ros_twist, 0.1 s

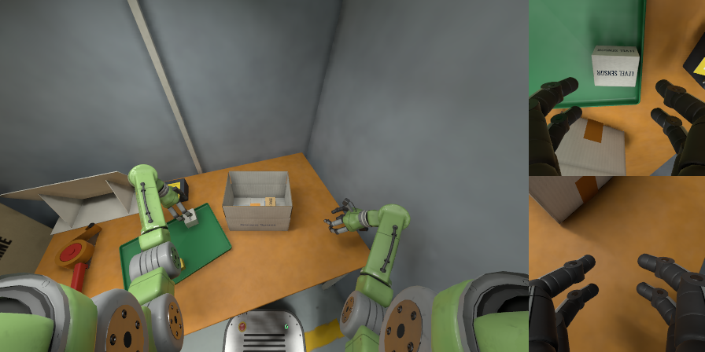R 483 -300 116, 40 41 -82, 71 -71 0, 45, tips 19 -30 146, 18 31 147, -18 31 147, -18 -30 147. L 544 368 118, 11 -20 -97, 88 47 0, 83, tips 18 49 147, 18 -50 147, -18 -49 147, -18 49 146. Base. Head 0 48. Camera 112 0 817, 67 0 -74, 0 -100 0

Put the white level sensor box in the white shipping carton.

right_twist: {linear: {x: 0.000, y: 0.000, z: 0.000}, angular: {x: 0.00, y: 0.00, z: 0.00}}
right_gripper: {position: 0.045}
right_thumb: {thumb_x: 0.000, thumb_y: 0.000, thumb_z: 0.000}
right_index: {index_x: 0.000, index_y: 0.000, index_z: 0.000}
right_middle: {middle_x: 0.000, middle_y: 0.000, middle_z: 0.000}
right_ring: {ring_x: 0.000, ring_y: 0.000, ring_z: 0.000}
left_twist: {linear: {x: -0.001, y: -0.006, z: -0.153}, angular: {x: 0.00, y: 0.00, z: 0.00}}
left_gripper: {position: 0.084}
left_thumb: {thumb_x: 0.000, thumb_y: 0.000, thumb_z: 0.000}
left_index: {index_x: 0.000, index_y: 0.000, index_z: 0.000}
left_middle: {middle_x: 0.000, middle_y: 0.000, middle_z: 0.000}
left_ring: {ring_x: 0.000, ring_y: 0.000, ring_z: 0.000}
cmd_vel: {linear: {x: 0.000, y: 0.000}, angular: {z: 0.00}}
head: {pan: 0.00, tilt: 0.00}
